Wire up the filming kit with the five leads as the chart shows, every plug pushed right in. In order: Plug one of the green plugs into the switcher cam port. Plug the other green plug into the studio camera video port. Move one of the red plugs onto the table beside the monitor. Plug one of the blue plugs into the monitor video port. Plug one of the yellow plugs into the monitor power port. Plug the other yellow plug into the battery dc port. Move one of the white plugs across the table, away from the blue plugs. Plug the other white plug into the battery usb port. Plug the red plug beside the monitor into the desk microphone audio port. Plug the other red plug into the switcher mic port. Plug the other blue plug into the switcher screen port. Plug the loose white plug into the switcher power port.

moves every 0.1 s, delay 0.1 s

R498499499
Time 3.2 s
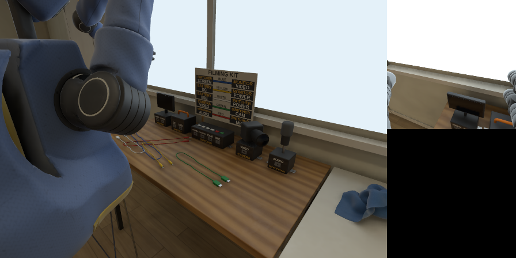C522 R424509557532529590591515462152t500408677i515590678m485590678e465412439

R498497499
R499493499e501496502
R499488499e501490502
R498484499e501485503
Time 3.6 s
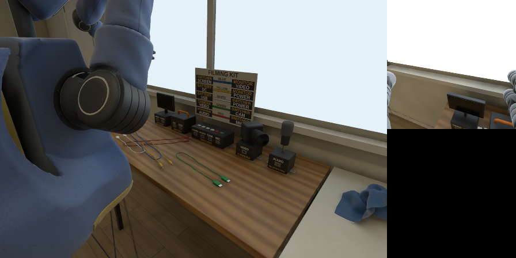C522 R424507557532529590591516462152t500408677i515590678m485590678e465409439

R498480499e501482502
R498475500e503480501
R499472500e504479499
R499475499e503480500
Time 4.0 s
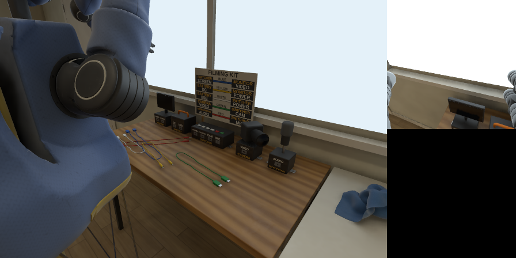C522 R424497557532529590591516462152t500408677i515590678m485590678e466400438

R498479499e502481502
R498480499e501482503
R498478499e501481502
R498479499e501481502
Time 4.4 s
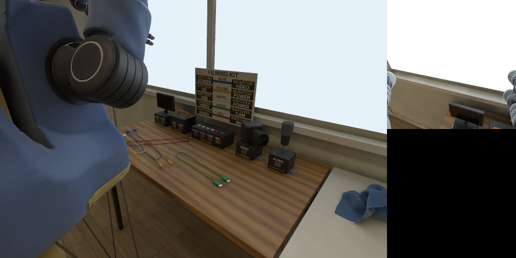C522 R424488557532529590591515462152t500408677i515590678m485590678e466391438

R499479499e501481502
R499479499e501481503
R498478499e501480503
R498478499e501480502
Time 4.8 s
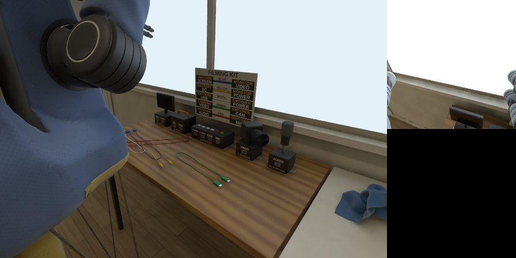C522 R424477557532529590591515462152t500408677i515590678m485590678e466382438

R498478499e501480502
R498478499e501480502
R498477500e501480502
R498478500e501481502
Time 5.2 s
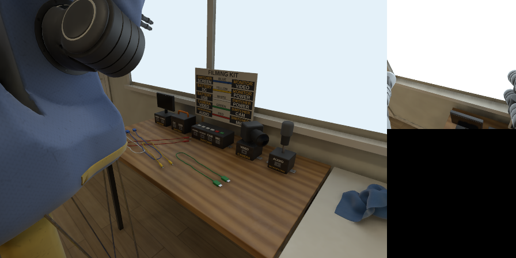C522 R424469557532529590591515462152t500408677i515590678m485590678e466373438

R498479499e502481502
R499479499e502481502
R499478499e501481502
R498479499e501481503
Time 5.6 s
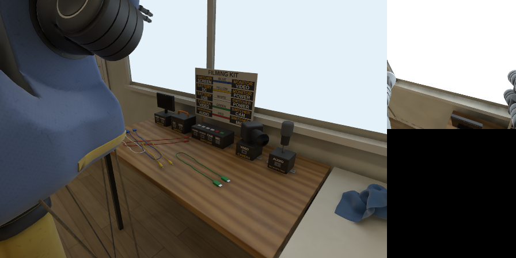C522 R424460557532529590591515462152t500408677i515590678m485590678e466364438

R498482499e500482504
R498486499e499484505
R498491499e499491504
hold
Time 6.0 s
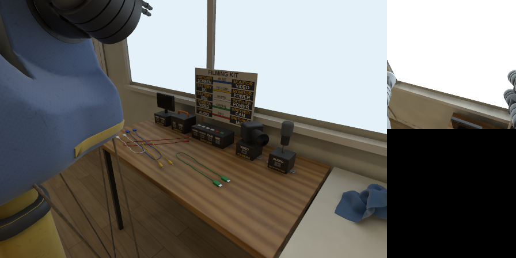C522 R424455557532529590591515462152t500408677i515590678m485590678e465357439

hold
hold
hold
hold
B500501500
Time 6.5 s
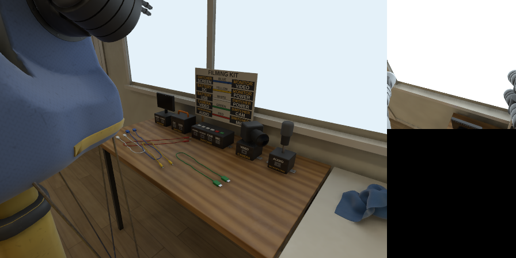C522 R424454557532529590591515462152t500408677i515590678m485590678e465357439

B498509500
B495521500
B492532499
B490543499
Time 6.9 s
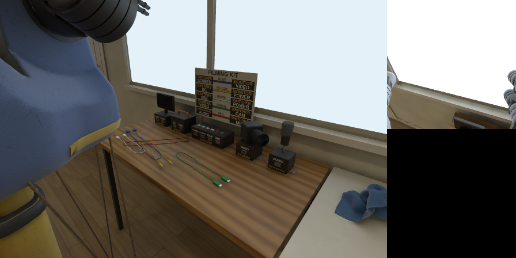C522 R417454558532529590591516462152t500408677i515590678m485590678e456357440

B488552500
B487557500
B486560499
B486560499
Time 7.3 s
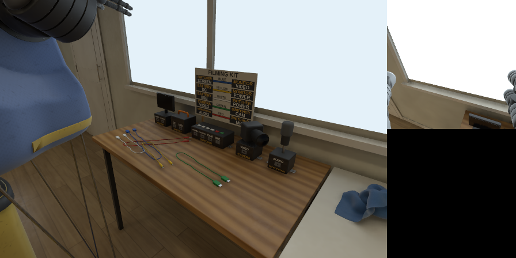C522 R391454563533529590591515462152t500408677i515590678m485590678e432357445

B487556500
B488550500
B490542500
B493531500
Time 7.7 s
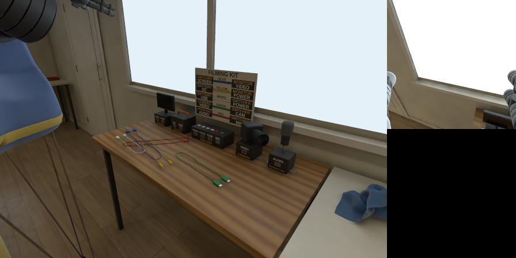C522 R369454568533529590591515462152t500408677i515590678m485590678e411357449

B496518500
hold
hold
hold
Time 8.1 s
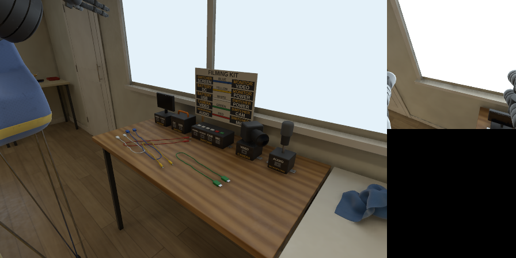C522 R366455569533529590591515462152t500408677i515590678m485590678e407357450

hold
hold
hold
hold
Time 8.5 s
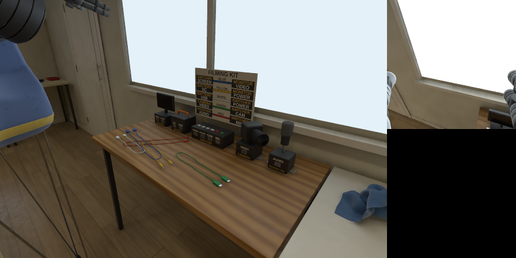C522 R366454569533529590591515462152t500408677i515590678m485590678e406357450

hold
hold
R499499499
hold
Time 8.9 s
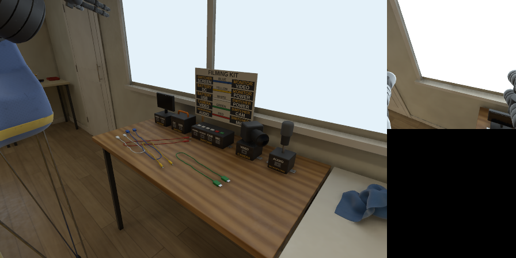C522 R366454569533529590591515462152t500408677i515590678m485590678e406357450

hold
hold
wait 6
R500500498497499505500t500507500i500494500m500494500
R503502498494497511500t500512500i500488500m500488500e545504496
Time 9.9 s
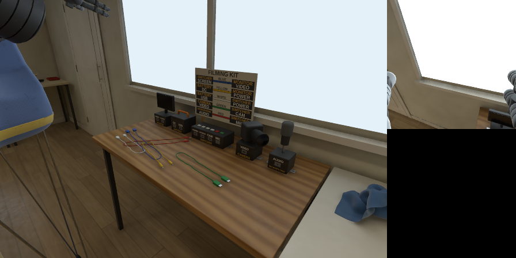C522 R366455568532530590591516462152t500408677i515590678m485590678e410357450

R507505498491495517500t500511500i500489500m500489500e561505490
R510507497489495521500t500509499i500490499m500490499e575512490
R511507496488495524500t500507499i500490499m500490499e586522493
R511510497488495526500t500506500i500489500m500489500e590532495
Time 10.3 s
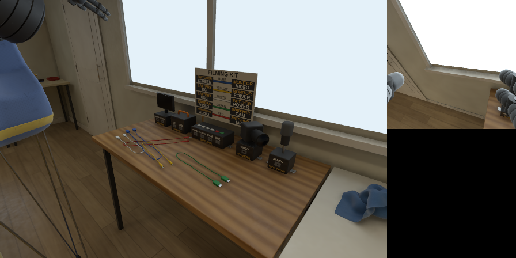C522 R369458568517548586586535463130t500423677i515575678m485575678e438361446

R512512497487496527500t500506500i500488500m500488500e589540496
R513515497486497529500t500507500i500488500m500488500e587548495
R517521496484499532500t500508500i500488500m500488500e587558495
R522527494482501535500t500508500i500488500m500488500e587567493
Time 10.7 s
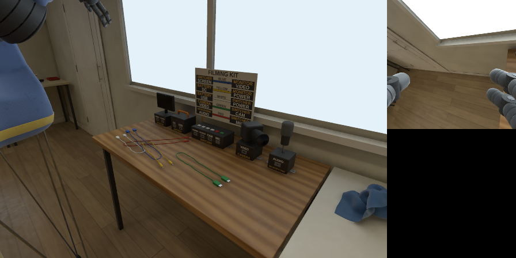C522 R374465566490565575567560457107t500431677i515560678m485560678e473380443

R527534492482506535500t500508500i500488500m500488500e578569491
R531541490483513533500t500509500i500488495m500488495e566567489
R534549488484519529500t500509500i500488489m500488489e554562488
R536553487485523526500t500510500i500487483m500487483e546556485
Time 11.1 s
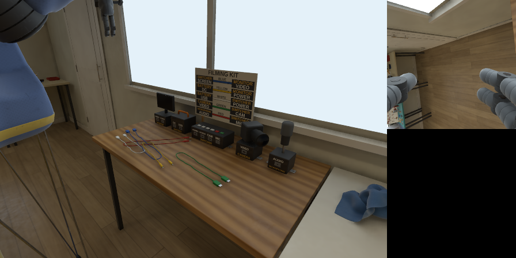C522 R387481562465570562524571434081t500441677i515545675m485545675e500406439

R538556486485527525500t500510499i500489487m500489487e542554482
R541559485484529525500t500512492i500490493m500490493e539555479
R543560485485530525500t500512487i500497498m500497498e536555476
R543560486486530523500t500512484i500495500m500495500e532552475
